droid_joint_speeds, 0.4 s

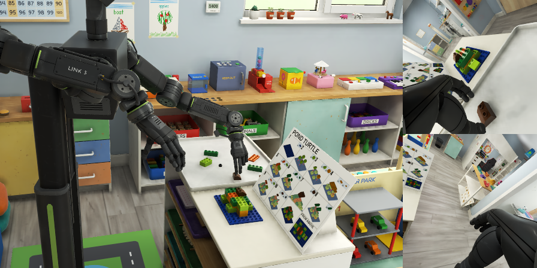R joints 56 139 -60 144 83 -44 46, 277 -442 421, -1 0 -100, 92 -39 -1, 81, tips 13 -10 103, 18 89 104, 3 90 105, -11 90 102, -24 88 86. L joints 41 26 -41 43 85 -64 -99, 563 223 53, 14 0 -99, -7 100 -1, 46, tips 12 -10 104, 20 -68 105, 6 -68 105, -8 -34 55, -18 -32 50. Torso joints 837. Base. Camera 311 -1398 910, 5 92 -40, 100 -4 5

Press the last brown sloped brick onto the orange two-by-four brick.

[0.00, 0.00, 0.00, 0.00, 0.00, 0.00, 0.00, 0.00, 0.000, 0.000, 0.000, 0.000, 0.000, 0.000, 0.000, 0.000, 0.000, 0.000, 0.000, 0.000, 0.000, 0.000, 0.000, 0.08, -0.16, 0.04, -0.42, 0.03, 0.04, -0.29, 0.43, 0.000, 0.000, 0.000, 0.000, 0.000, 0.000, 0.000, 0.000, 0.000, 0.000, 0.000, 0.000, 0.000, 0.000, 0.000, 0.000, 0.000, 0.000, 0.000]
